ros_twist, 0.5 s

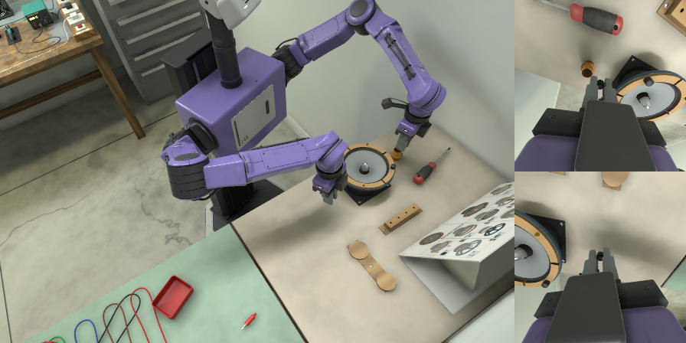R 470 -70 108, 7 2 -100, 5 -100 -2, 13. L 539 220 112, -7 -2 -100, -4 -100 2, 13. Base. Camera 743 -567 1000, -45 39 -80, 75 65 -10

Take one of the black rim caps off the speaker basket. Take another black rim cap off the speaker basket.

right_twist: {linear: {x: -0.025, y: -0.045, z: -0.143}, angular: {x: -0.01, y: 0.11, z: -0.44}}
right_gripper: {position: 0.000}
left_twist: {linear: {x: 0.027, y: 0.015, z: -0.141}, angular: {x: 0.01, y: -0.11, z: -0.58}}
left_gripper: {position: 0.000}
cmd_vel: {linear: {x: 0.000, y: 0.000}, angular: {z: 0.000}}
